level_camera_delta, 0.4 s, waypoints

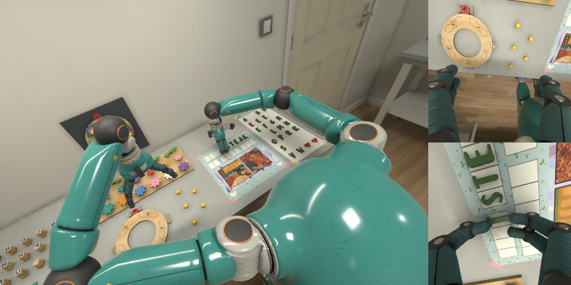R -81 702 674, 2 100 -1, 35 -1 -94, 26, tips 0 -23 130, 12 21 131, -12 19 130. L -274 482 332, 1 100 0, 83 -1 56, 126, tips 0 75 145, 12 -74 147, -12 -74 147. Base. Camera 717, -12 69 71, 99 17 0

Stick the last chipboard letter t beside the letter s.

R491502499500500501485t500503498i500497499m500499500 L500500500500500500500 B500500500
